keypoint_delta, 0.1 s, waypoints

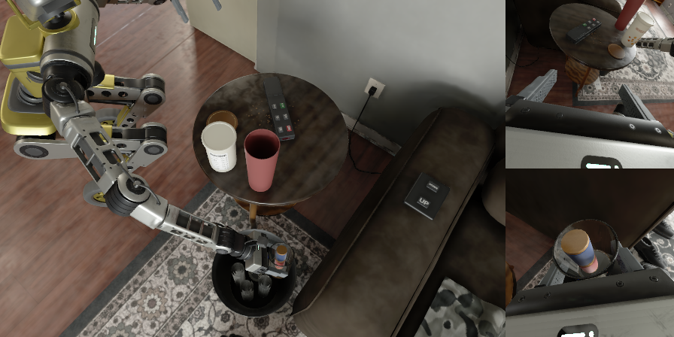R 90 1025 202, 83 54 -16, 0 -29 -96, 76. L -157 685 889, 47 53 -70, -79 -11 -61, 110. Camera 1430, 0 89 45, 100 0 0

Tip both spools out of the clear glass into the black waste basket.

R499500498492510487506491508 L500500500
